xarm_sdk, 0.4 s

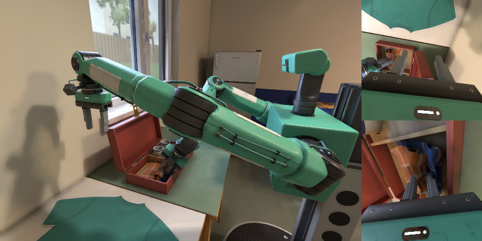R 585 151 47, 57 -1 -82, -82 3 -57, 20. L 747 340 299, 1 0 -100, 100 -1 1, 58. Base. Camera 290 775 516, 31 -90 -31, -94 -33 2
right.set_servo_cartesian([585.3, 150.8, 47.5, -145.0, 0.4, -91.8])
right.set_gripper_position(156)
left.set_servo_cartesian([747.1, 340.2, 298.6, 179.6, 0.1, 89.5])
left.set_gripper_position(448)
base.move(0.0, 0.0, 0.0)

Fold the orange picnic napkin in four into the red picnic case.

right.set_servo_cartesian([566.5, 152.6, 86.8, -148.0, -2.1, -83.8])
right.set_gripper_position(202)
left.set_servo_cartesian([746.6, 340.3, 299.0, 179.6, 0.1, 89.5])
